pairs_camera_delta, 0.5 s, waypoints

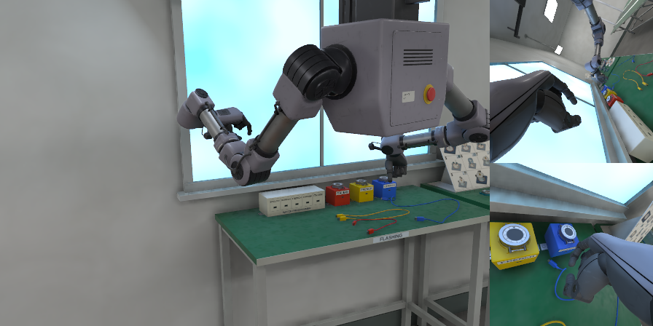R 599 82 1771, -3 100 7, 49 -4 87, 5, tips 15 32 109, 22 61 110, 5 44 74, -11 40 66, -27 38 59. L -5 -102 1528, 42 54 73, -81 58 4, 11, tips 15 -28 125, 22 -65 126, 5 -43 74, -11 -40 66, -27 -37 60. Base. Camera 555, -4 -98 -21

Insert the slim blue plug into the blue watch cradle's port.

R: position x=+23 y=+51 z=+27 rotation rx=+2.5 ry=+28.9 rz=+8.5 grip=+1 thumb thumb_x=+0 thumb_y=-1 thumb_z=+0 index index_x=+0 index_y=+0 index_z=+0 middle middle_x=+0 middle_y=+0 middle_z=+0 ring ring_x=+0 ring_y=+0 ring_z=+0 little little_x=+0 little_y=+0 little_z=+0 | L: position x=+0 y=+0 z=+0 grip=-1 thumb thumb_x=+1 thumb_y=+0 thumb_z=-1 index index_x=+0 index_y=+0 index_z=+0 middle middle_x=+0 middle_y=+0 middle_z=+0 ring ring_x=+0 ring_y=+0 ring_z=-1 little little_x=+0 little_y=+0 little_z=+0 | base forward=+0 left=+0 turn_left=+0.0
